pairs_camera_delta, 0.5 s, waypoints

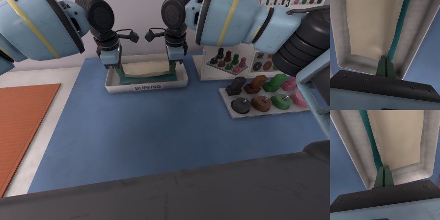R 30 -170 500, -2 48 88, -11 -87 48, 2. L -181 -151 486, 0 48 88, 11 87 -48, 2. Base. Camera 368, 0 -55 -84

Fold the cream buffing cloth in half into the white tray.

R: position x=+3 y=+30 z=-7 rotation rx=-4.2 ry=+0.6 rz=-0.4 grip=+20 | L: position x=+3 y=+30 z=-7 rotation rx=-4.4 ry=+0.3 rz=-0.2 grip=+20 | base forward=+0 left=+0 turn_left=+0.0
